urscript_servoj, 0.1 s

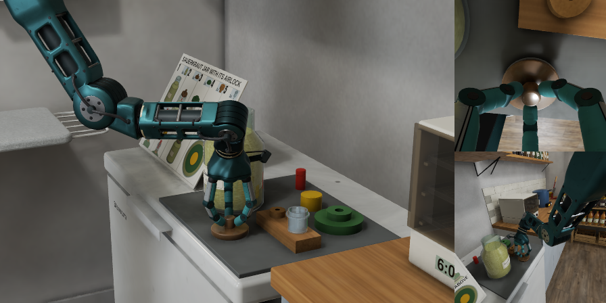R joints 27 24 69 39 -101 81, 481 -129 47, 0 0 -100, -22 -97 0, 22, tips 0 -19 152, 18 10 152, -17 10 152. Torso joints 814. Base. Camera 108 -1529 663, 24 92 -31, 97 -26 -1
servoj([0.4753, 0.4151, 1.2046, 0.6890, -1.7686, 1.4098])
rq_move(216)
set_thumb([0.000, -0.019, 0.152])
set_index([0.018, 0.010, 0.152])
set_middle([-0.017, 0.010, 0.152])
set_torso([0.814])
set_base([0.000, 0.000, 0.0000])

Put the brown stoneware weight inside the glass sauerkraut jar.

servoj([0.4754, 0.4142, 1.2066, 0.6892, -1.7694, 1.4104])
rq_move(249)
set_thumb([0.000, -0.005, 0.146])
set_index([0.001, 0.000, 0.143])
set_middle([-0.001, 0.001, 0.143])
